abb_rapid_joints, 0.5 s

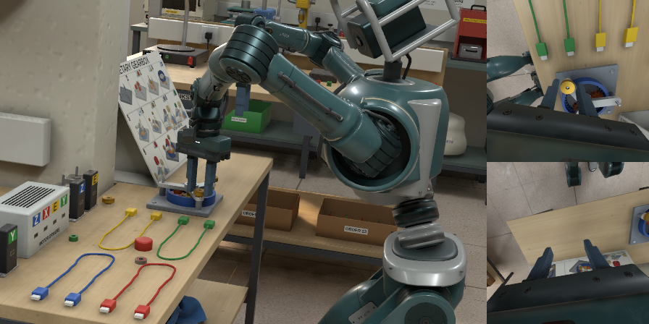R joints 120 56 -96 113 -68 101 -123, 386 -237 173, 0 0 -100, -1 100 0, 60. L joints 128 28 -127 113 -63 64 135, 399 117 60, 0 0 -100, 93 -38 0, 33. Torso joints 311. Base. Camera 38 1747 574, 16 -95 -26, -98 -19 9
T_ROB_R: MoveAbsJ [119.5,56.4,-95.7,113.1,-67.6,100.7,-122.5], vmax, fine, tool0;
T_ROB_R: g_MoveTo 59.8;
T_ROB_L: MoveAbsJ [128.3,28.3,-127.2,113.2,-63.3,64.4,135.4], vmax, fine, tool0;
T_ROB_L: g_MoveTo 33.2;
Set_torso [310.7];
Set_base [0.0,0.0,0.0];

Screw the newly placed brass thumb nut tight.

T_ROB_L: MoveAbsJ [127.5,28.9,-126.1,113.2,-64.1,65.3,129.3], vmax, fine, tool0;
T_ROB_L: g_MoveTo 0.0;
Set_base [-0.2,-0.1,0.0];
